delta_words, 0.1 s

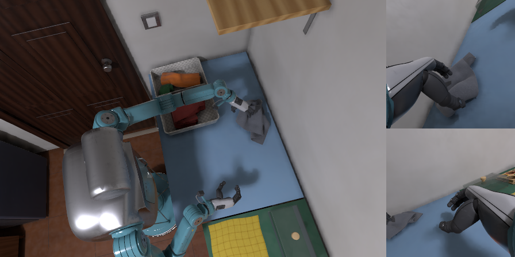R 90 1092 147, 32 50 81, 93 0 -37, 44, tips 15 17 124, 21 77 125, 4 76 125. L 182 1163 548, 17 98 1, -90 16 40, 74, tips 15 -2 124, 21 -91 126, 4 -92 125. Base. Camera 2044, -7 93 37, 100 7 0

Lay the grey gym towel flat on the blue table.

R right 0 open 1t500500500i500501500m500500500 L right 11 down 15 near 1 tipaway 5 ccw 1 tipright 1t500500501i500500500m500500500 B500500500
